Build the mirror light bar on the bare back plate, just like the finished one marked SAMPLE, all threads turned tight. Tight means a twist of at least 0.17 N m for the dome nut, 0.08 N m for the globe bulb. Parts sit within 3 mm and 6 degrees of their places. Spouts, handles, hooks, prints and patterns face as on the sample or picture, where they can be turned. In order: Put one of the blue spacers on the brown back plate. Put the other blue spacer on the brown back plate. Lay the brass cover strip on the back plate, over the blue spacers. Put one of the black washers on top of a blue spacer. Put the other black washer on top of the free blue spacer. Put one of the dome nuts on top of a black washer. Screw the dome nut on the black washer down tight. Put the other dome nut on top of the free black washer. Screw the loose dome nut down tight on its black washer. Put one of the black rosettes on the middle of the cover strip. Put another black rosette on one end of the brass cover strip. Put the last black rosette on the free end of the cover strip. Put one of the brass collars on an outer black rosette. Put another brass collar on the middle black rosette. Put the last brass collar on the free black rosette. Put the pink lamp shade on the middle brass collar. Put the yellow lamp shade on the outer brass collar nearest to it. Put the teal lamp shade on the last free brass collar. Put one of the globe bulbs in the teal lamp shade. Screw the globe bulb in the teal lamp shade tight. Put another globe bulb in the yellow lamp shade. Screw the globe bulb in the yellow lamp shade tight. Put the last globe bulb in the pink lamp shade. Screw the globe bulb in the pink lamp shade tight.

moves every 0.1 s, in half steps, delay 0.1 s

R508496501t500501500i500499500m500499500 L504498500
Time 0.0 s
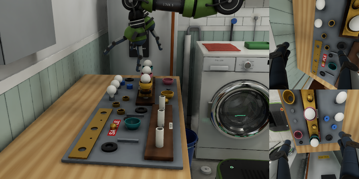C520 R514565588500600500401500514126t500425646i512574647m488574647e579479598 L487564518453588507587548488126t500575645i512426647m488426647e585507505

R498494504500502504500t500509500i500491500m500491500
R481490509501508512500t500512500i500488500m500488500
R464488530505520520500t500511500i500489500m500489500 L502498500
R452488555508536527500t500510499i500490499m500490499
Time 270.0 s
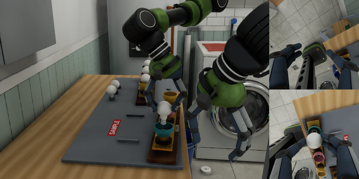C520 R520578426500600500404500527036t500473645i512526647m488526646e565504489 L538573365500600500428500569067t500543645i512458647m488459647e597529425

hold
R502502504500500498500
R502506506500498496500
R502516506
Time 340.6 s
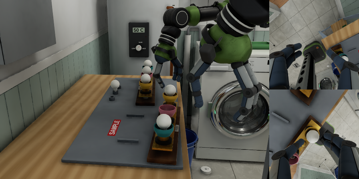C520 R532579496517598511582480554054t500464645i512535647m488535647e615508535 L538552365500600500428500569067t500543645i512458647m488459647e597508425

R426492589496524506500
R419506595497526508500
R419512597497526508500
R419514597497524508500
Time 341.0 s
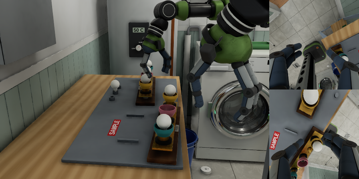C520 R520575510515599506589484543055t500463645i512536647m488536647e611508533 L538552365500600500428500569067t500543645i512458647m488459647e597508425

R421514597497524508500
R421514595499526510500
R421516595499526510500
R419514595499526510500
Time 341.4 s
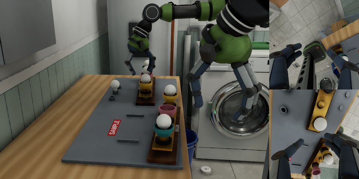C520 R505578527511599502595489528055t500463645i512536647m488536647e601508533 L538552365500600500428500569067t500543645i512458647m488459647e597508425

R419514597499526510500
R419514597501526510500
R421514595501524510500
R424518591501524510500
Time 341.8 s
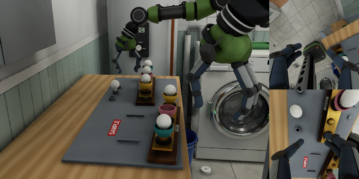C520 R490581545506600500599494512055t500463645i512536647m488536647e588506536 L538552365500600500428500569067t500543645i512458647m488459647e597508425

R437530578501520508500
R452544561502516506500
R472546536500510504500
R487540519
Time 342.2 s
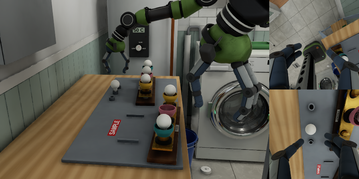C520 R477586559501600500600499499055t500463645i512536647m488536647e574500541 L538552365500600500428500569067t500543645i512458647m488459647e597508425

R498524506
hold
hold
hold
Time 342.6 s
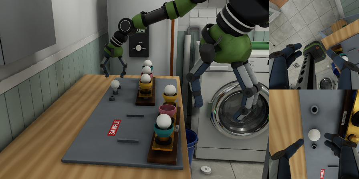C520 R475592562500600499600500497055t500463645i512536647m488536647e568498543 L538552365500600500428500569067t500543645i512458647m488459647e597508425

hold
R502500500
hold
R502506498
R500518498
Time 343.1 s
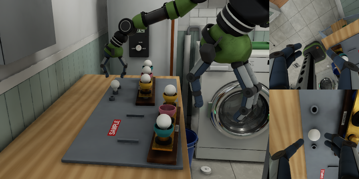C520 R475592562500600500600500497055t500463645i512536647m488536647e568498543 L538552365500600500428500569067t500543645i512458647m488459647e597508425

R500532496
R498540498
R500542498
R500536500
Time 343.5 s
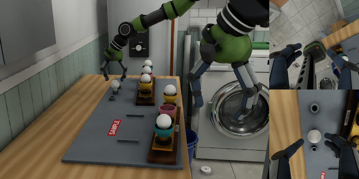C520 R475597561500600499600500497055t500463645i512536647m488536647e564495544 L538552365500600500428500569067t500543645i512458647m488459647e597508425

R504524500502500502500
R504510502
R504502500
hold
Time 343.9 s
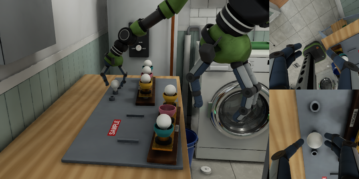C520 R475603561500600500600500497055t500463645i512536647m488536647e557491546 L538552365500600500428500569067t500543645i512458647m488459647e597508425

hold
hold
hold
hold
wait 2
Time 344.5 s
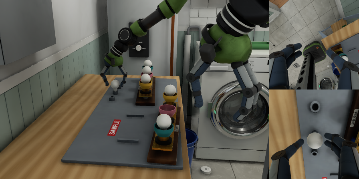C520 R475603561500600500600501497055t500463645i512536647m488536647e557490546 L538552365500600500428500569067t500543645i512458647m488459647e597508425

R504498498t500505500i500495500m500495500
hold
Ri500495500m500495500
Rt500505500i500495500m500495500
Ri500495500m500495500
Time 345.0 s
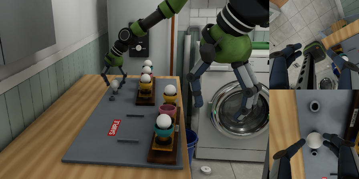C520 R475603561500600500600500497046t500468645i512531647m488531647e557491545 L538552365500600500428500569067t500543645i512458647m488459647e597508425

Rt500504500i500495500m500495500
Rt500504500i500495500m500495500
Rt500499500i500499500m500495500
Rt500501500i500499500m500499500
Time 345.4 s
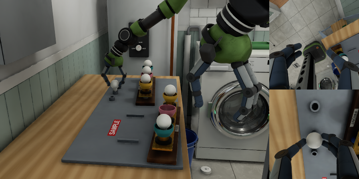C520 R475603561500600500600500497039t500471645i512527647m488526647e557491545 L538552365500600500428500569067t500543645i512458647m488459647e597508425

Rt500504499i500496499m500498499
Rt500509498i500494498m500496498
Rt500507499i500495499m500496499
R502488500i500495499
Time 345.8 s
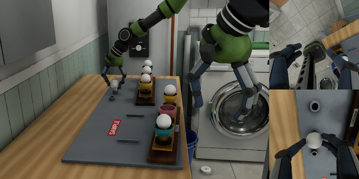C520 R475603561500600500600500497037t500472645i512526647m488525646e557491545 L538552365500600500428500569067t500543645i512458647m488459647e597508425

R502472500t500506499
R504448496500498500500m500495499
R509422491500494500500
R518410473500480500500i500494499
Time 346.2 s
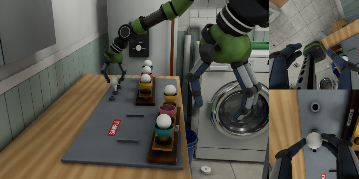C520 R475597560500600500600500498037t500472645i512526647m488526646e563495544 L538552365500600500428500569067t500543645i512458647m488459647e597508425

R532414448500460500500t500508498
R543434425500440500500i500493499m500494499
R550460409500428500500t500509498
R551478401500420500500i500492498m500493499
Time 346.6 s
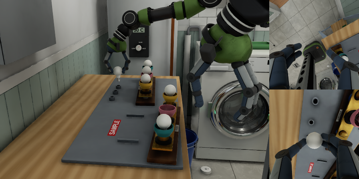C520 R481583551500600501597500524036t500472645i512526647m488525646e578502540 L539552365500600500428500569067t500543645i512458647m488459647e597508425

R551486399498418500500
R553488397498418500500
R553490397498420498500
R553490397498420500500
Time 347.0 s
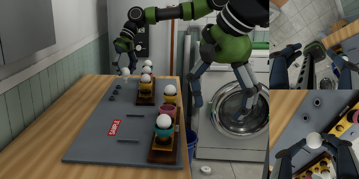C520 R490580532500600501574500568036t500472645i512526647m488525647e587505536 L538552365500600500428500569067t500543645i512458647m488459647e597508425

R553490397498418500500
R555488397498418500500
R555488399498418498500
R553488399498420498500
